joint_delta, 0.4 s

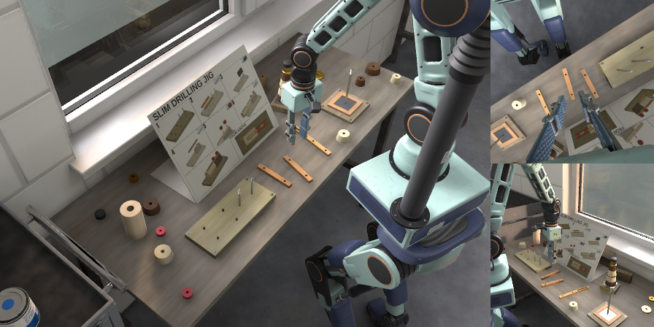R joints -8 15 24 133 -11 34 35, 323 165 156, 0 0 -100, -8 100 0, 32. Torso joints 343. Base. Camera -482 812 1135, 59 -35 -73, -51 -86 0

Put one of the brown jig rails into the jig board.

R427629405532388340581500 B500500500
